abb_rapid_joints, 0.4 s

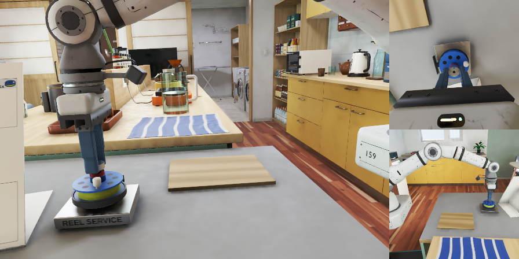R joints 0 56 57 0 67 11, 767 1 93, 0 0 -100, 19 98 0, 26. Torso joints 478. Base. Camera 685 478 255, -19 -95 -24, -98 20 -5
MoveAbsJ [-0.1,55.5,57.1,0.0,67.4,10.9], vmax, fine, tool0;
g_MoveTo 26.4;
Set_torso [478.4];
Set_base [0.0,0.0,0.0];

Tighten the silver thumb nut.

MoveAbsJ [-0.1,55.7,56.9,-0.1,67.4,61.0], vmax, fine, tool0;
g_MoveTo 0.0;
Set_base [0.3,0.0,0.0];
